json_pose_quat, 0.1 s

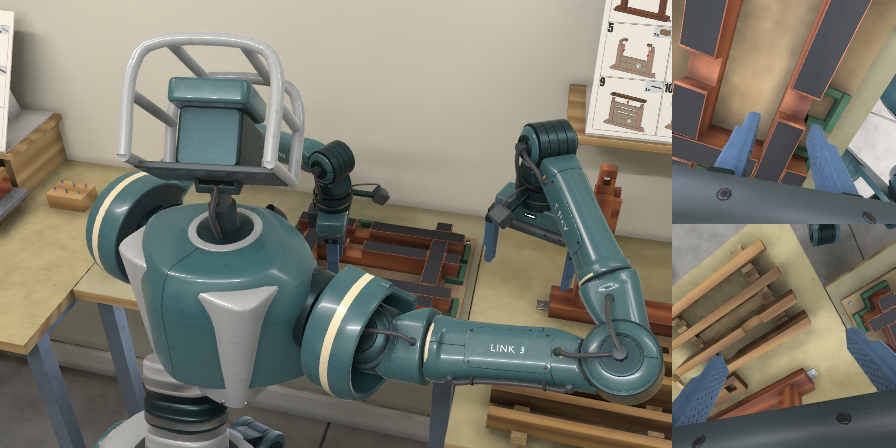R 310 -333 234, 0 0 -100, 0 100 0, 110. L 328 35 74, 0 0 -100, -88 -48 0, 44. Base. Camera -558 -625 948, 65 48 -58, 58 -81 -2
{"right": {"position": [0.310, -0.333, 0.234], "rotation": [0.000, 0.000, 1.000, 0.001], "gripper": 0.110}, "left": {"position": [0.328, 0.035, 0.074], "rotation": [0.001, 0.860, -0.510, 0.002], "gripper": 0.044}, "base": [0.000, 0.000, 0.000]}

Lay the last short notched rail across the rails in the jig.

{"left": {"position": [0.319, 0.093, 0.074], "rotation": [0.000, 0.903, -0.430, 0.001]}}
